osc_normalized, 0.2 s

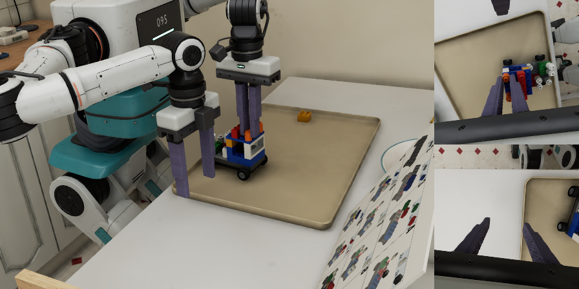R 361 -292 837, 0 0 -100, 20 98 0, 72. L 408 -114 872, 0 0 -100, -98 20 0, 14. Base. Camera 744 -976 1310, -39 80 -45, 91 40 -7

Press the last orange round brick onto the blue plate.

[0.000, 0.000, 0.000, 0.000, 0.000, 0.000, -0.13, 0.000, 0.000, 0.000, 0.000, 0.000, 0.000, 0.62, 0.000, 0.000, 0.000]
